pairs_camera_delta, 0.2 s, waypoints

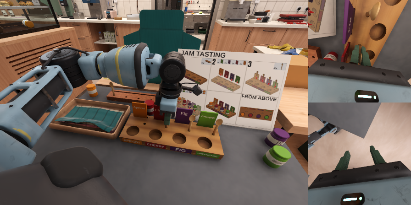R 386 286 45, 1 78 62, 90 -27 33, 60. L 50 67 478, -1 79 61, -20 60 -77, 8. Base. Head 40 38. Camera 417, 0 -79 -62

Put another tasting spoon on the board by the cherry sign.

R: position x=+0 y=+0 z=+0 | L: position x=+0 y=+2 z=+1 rotation rx=-0.1 ry=+0.0 rz=+0.1 grip=-2 | base forward=+0 left=+0 turn_left=+0.0
